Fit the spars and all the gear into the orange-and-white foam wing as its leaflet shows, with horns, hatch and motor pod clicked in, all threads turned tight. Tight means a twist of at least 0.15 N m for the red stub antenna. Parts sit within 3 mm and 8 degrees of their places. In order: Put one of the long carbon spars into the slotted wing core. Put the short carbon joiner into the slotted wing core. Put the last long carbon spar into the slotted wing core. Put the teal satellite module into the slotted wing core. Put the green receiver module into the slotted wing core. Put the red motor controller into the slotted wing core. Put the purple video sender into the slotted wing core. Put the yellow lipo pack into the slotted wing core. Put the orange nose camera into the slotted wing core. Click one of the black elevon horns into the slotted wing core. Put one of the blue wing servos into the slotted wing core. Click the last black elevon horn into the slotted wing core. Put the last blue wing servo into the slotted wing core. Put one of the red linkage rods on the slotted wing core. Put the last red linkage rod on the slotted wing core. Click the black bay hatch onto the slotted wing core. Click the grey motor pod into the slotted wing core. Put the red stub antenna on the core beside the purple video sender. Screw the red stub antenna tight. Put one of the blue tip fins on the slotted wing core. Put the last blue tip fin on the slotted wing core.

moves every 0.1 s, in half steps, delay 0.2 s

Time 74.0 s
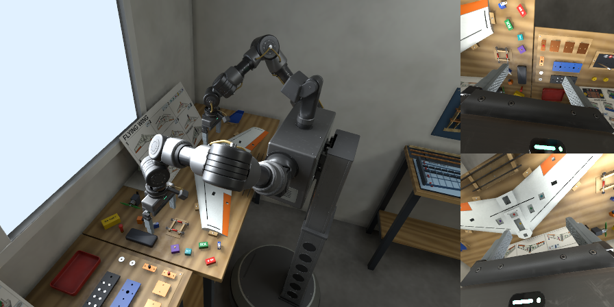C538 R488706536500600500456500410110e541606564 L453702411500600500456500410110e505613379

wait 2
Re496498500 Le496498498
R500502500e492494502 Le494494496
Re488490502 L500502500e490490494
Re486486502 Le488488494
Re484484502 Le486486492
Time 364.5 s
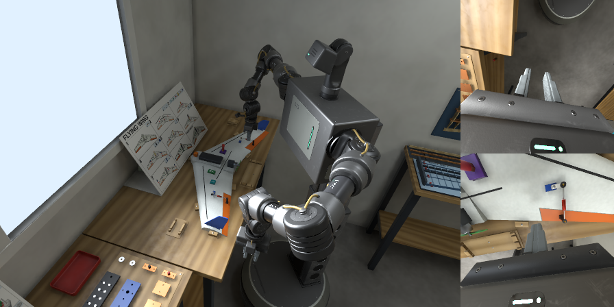C538 R540757609500600500530500596000e563645649 L530739400500600500595500468026e552637353

R521538538e490498500
R510528518e474500499
hold
hold
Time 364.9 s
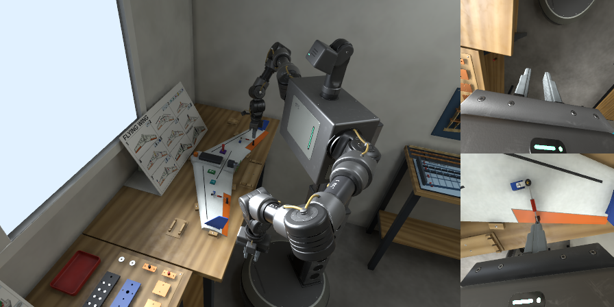C538 R548763621500600500529500596000e571642650 L531739400499600500595501468026e552637353

hold
hold
hold
R498508500
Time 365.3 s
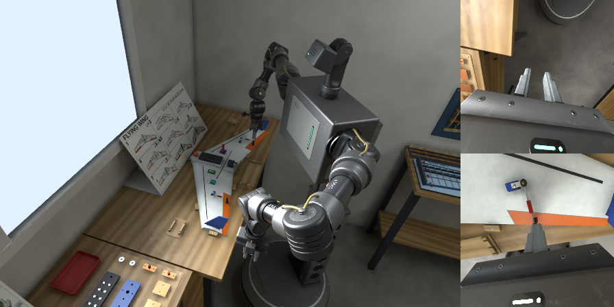C538 R549764622500600500529500596000e570641650 L530739400500600500595500468026e552637353

R498516498
R500520498e464508495
R500518498e466506497
R500516500e470506495
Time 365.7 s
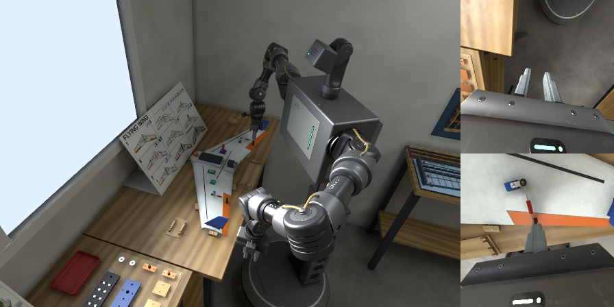C538 R549766622500600500529500596000e568642649 L530739400500600500595500468026e552637353

R500520500e470510495
R500522500
R500520502
R500516502
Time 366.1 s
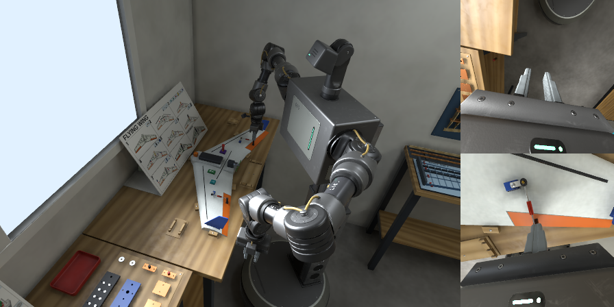C538 R549767621499600500530500596000e564642649 L531739399499600500595501468026e552637353

R500510500
R500504500e490500498
R500498500e490494498
R500498500
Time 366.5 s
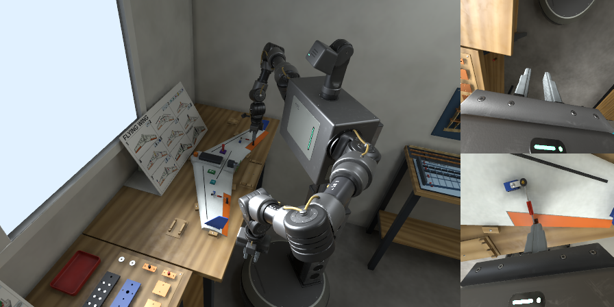C538 R548767621499600500530500596000e564642649 L530739400500600500595500468026e552637353

hold
hold
R500464500
R500430500500500500540
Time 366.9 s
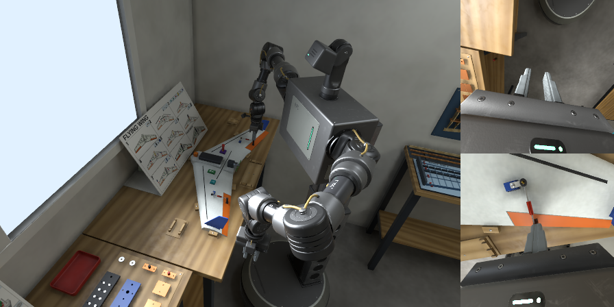C538 R548766622500600500529500596000e563641649 L530739400500600500595500468026e552637353

R502406500500500500540
R502404500500500500540
R502414500500500500529e556450491
R500432500e546460493
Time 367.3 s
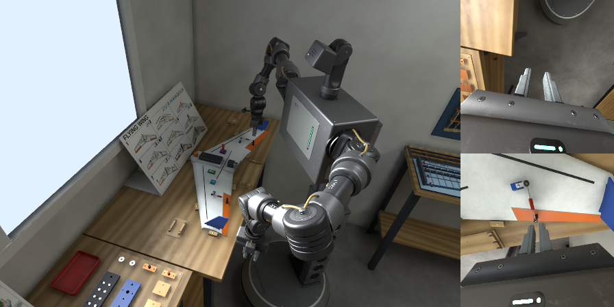C538 R548755621500600500529500596016e572634649 L530739400500600500595500468026e552637353

R498462500e522480494
Re506492498
hold
R500500500
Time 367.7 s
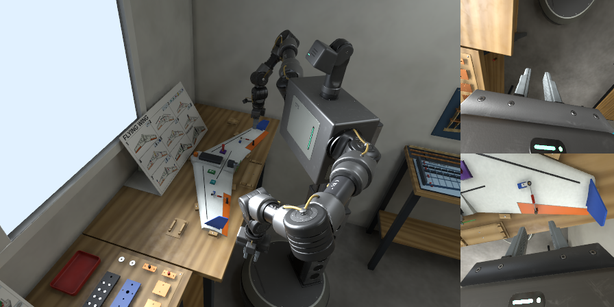C538 R549742621499600500530500596045e581625648 L530739400500600500595500468026e552637353

hold
hold
hold
R500500498
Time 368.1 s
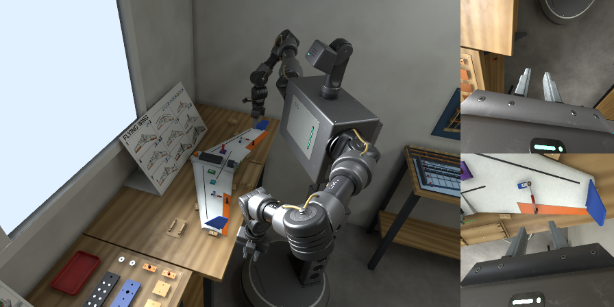C538 R548741622500600500529500596045e581625648 L530739400500600500595500468026e552637353

hold
hold
hold
hold
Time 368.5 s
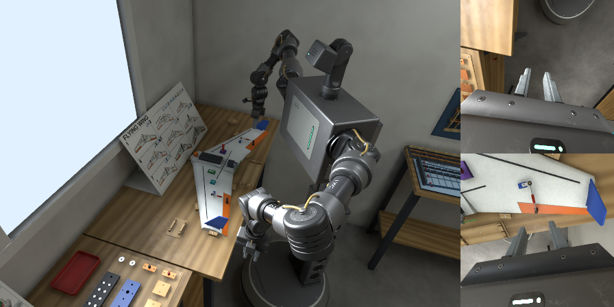C538 R548741621500600500529500596045e581625648 L530739400500600500595500468026e552637353

hold
hold
hold
hold
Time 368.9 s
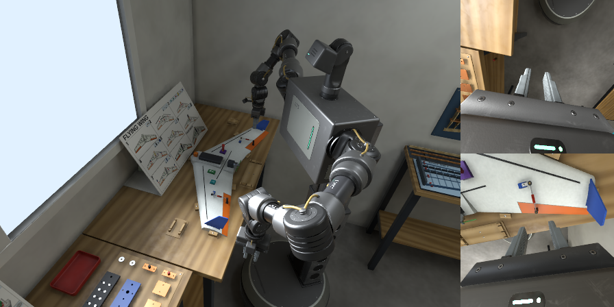C538 R548741621500600500529500596045e581625648 L530739400500600500595500468026e552637353

hold
hold
hold
hold
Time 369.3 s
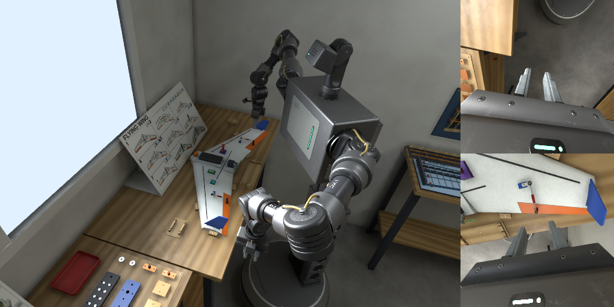C538 R548741621500600500529500596045e581625648 L530739400500600500595500468026e552637353

done
